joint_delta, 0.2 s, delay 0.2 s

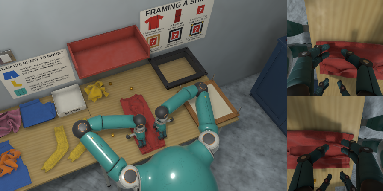R joints 123 54 -64 134 104 -94 -72, 337 -62 67, -1 0 -100, -100 -2 1, 30, tips 0 -24 146, 12 23 147, -12 23 147. L joints 142 60 -87 135 -71 77 103, 339 70 64, -1 1 -100, 100 -1 -1, 29, tips 0 24 146, 12 -22 147, -12 -23 147. Torso joints 286. Base. Camera -302 346 1491, 53 -25 -81, -41 -91 1

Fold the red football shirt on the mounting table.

R496502498495497500492499t500500500i500501500m500501500 L496501498494499500493501t500500500i500500500m500500500 B457501498
